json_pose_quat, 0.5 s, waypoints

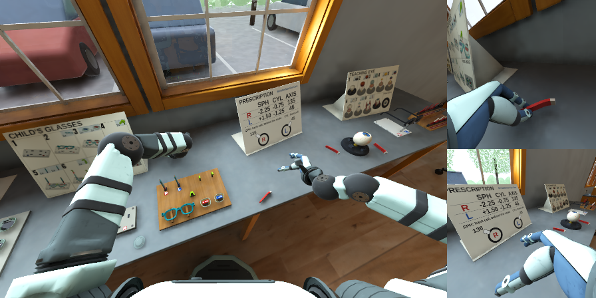R 492 -259 152, 51 53 -68, 71 -70 -1, 81, tips 13 -10 103, 20 88 105, 5 89 105, -8 34 56. L 646 263 28, 45 -7 -89, -17 -99 0, 0, tips 13 -32 104, 15 -45 106, 5 -36 55, -8 -34 49. Base. Head 0 49. Camera 134 -1 647, 66 0 -75, 0 -100 0
{"right": {"position": [0.492, -0.259, 0.152], "rotation": [0.157, -0.846, -0.353, -0.368], "gripper": 0.081, "thumb": [0.013, -0.010, 0.103], "index": [0.020, 0.088, 0.105], "middle": [0.005, 0.089, 0.105], "ring": [-0.008, 0.034, 0.056]}, "left": {"position": [0.646, 0.263, 0.028], "rotation": [0.018, 0.968, -0.082, 0.236], "gripper": 0.000, "thumb": [0.013, -0.032, 0.104], "index": [0.015, -0.045, 0.106], "middle": [0.005, -0.036, 0.055], "ring": [-0.008, -0.034, 0.049]}, "base": [0.000, 0.000, 0.000], "head": [-0.001, 0.850]}

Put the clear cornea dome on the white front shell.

{"right": {"position": [0.491, -0.259, 0.152], "rotation": [0.156, -0.846, -0.353, -0.368], "thumb": [0.013, -0.010, 0.104], "index": [0.021, 0.088, 0.105], "ring": [-0.008, 0.034, 0.055]}, "left": {"position": [0.591, 0.263, 0.108], "rotation": [0.067, 0.937, -0.186, 0.289], "thumb": [0.014, -0.039, 0.102], "index": [0.016, -0.037, 0.103], "middle": [0.005, -0.038, 0.054], "ring": [-0.008, -0.035, 0.049]}}
